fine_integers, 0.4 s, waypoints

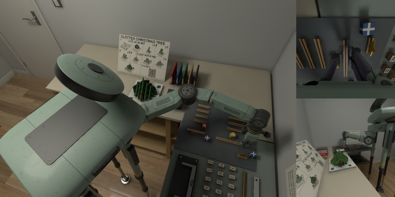R 591 -543 48, 0 0 -100, -95 -32 0, 12. Base. Camera -85 -498 1097, 45 45 -77, 63 -77 -9
59146,-54299,4759,25553,-18251,-47,1202,0,0,0

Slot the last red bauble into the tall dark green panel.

59137,-54294,4090,25550,-18246,-51,1201,20,2,-4
